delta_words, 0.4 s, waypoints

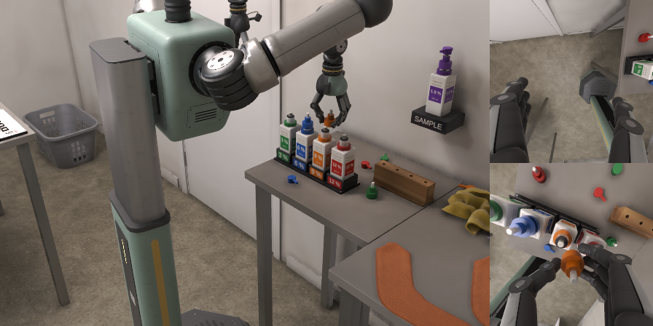R 238 655 1447, 0 100 -1, 91 0 -41, 31, tips 0 -24 145, 23 19 146, 0 25 148, -23 18 146. L -36 563 1848, 0 100 0, 48 0 -88, 126, tips 0 76 145, 23 -74 147, 0 -74 147, -23 -74 147. Base. Camera 1720, -2 48 88, 100 3 0

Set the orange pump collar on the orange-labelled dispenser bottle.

R left 9 down 8 away 26 tipaway 1 ccw 13 close 14t500503499i500501500m500493498r500501500 L right 0 B500500500
